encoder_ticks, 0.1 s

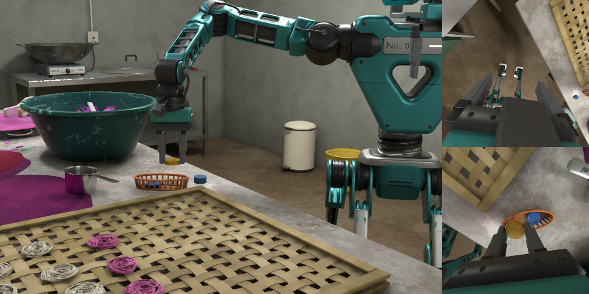R joints 31 106 -57 97 -78 64 -15, 286 -575 80, 0 1 -100, 13 -99 -1, 39. L joints 115 9 -92 75 -67 98 -112, 452 -9 316, 0 0 -100, 0 -100 0, 94. Torso joints 132. Camera 1484 -244 405, -96 -17 -23, -18 98 1
2403,3253,1397,3148,1164,2779,1877,39,3351,2149,1007,2905,1286,3165,772,94,132

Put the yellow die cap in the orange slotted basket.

2398,3256,1375,3140,1165,2752,1849,34,3351,2149,1007,2906,1286,3165,772,94,132
